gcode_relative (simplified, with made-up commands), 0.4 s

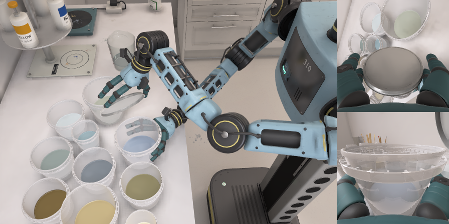R 551 11 74, 79 61 0, 61 -79 0, 112, tips 19 -69 127, 19 71 127, -19 67 129, -19 -66 129. L 596 -79 213, 45 2 -89, -73 -57 -38, 112, tips 19 75 126, 19 -75 126, -19 -75 126, -19 75 126. Camera 486 521 874, -3 -62 -78, -100 5 0

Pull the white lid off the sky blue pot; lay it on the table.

T1 G91 G1 X0.0 Y0.0 Z0.0 A0.0 B0.0 C0.0 S108.8
T2 G91 G1 X-8.4 Y3.1 Z19.5 A-13.8 B-6.9 C0.8 S111.7
T2 M100 (middle) 0.0 -0.8 -1.1
T2 M100 (ring) 0.0 1.3 0.1
